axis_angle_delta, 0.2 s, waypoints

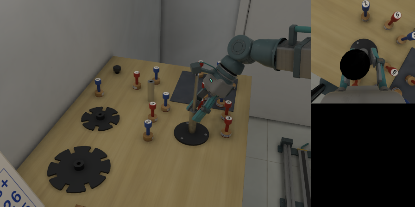R 610 -168 82, 47 28 -84, 50 -87 0, 39. Base. Camera 526 607 664, 21 -79 -58, -96 -27 1

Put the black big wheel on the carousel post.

position: -0.5 -0.4 1.6; gripper: 4.6
